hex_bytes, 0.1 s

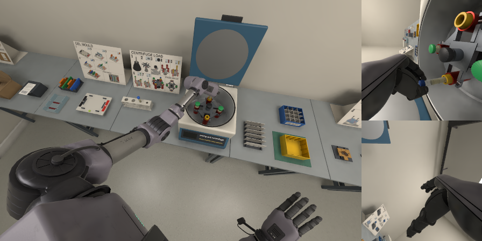R 394 537 -80, 90 24 35, 0 -83 56, 96, tips 15 -12 123, 26 105 124, 5 106 125, -16 106 122, -40 102 103. L 208 689 545, 30 71 64, -89 -4 46, 14, tips 15 -32 124, 22 -60 125, 5 -62 125, -12 -42 56, -28 -39 51. Base. Camera 930, 0 90 43, 100 0 0

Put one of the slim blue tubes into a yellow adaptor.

80080080080080080000080080080080080080080080080080080080080080080085F7FA860800800800FEB800800800800800800800800800800800800800800800800800800
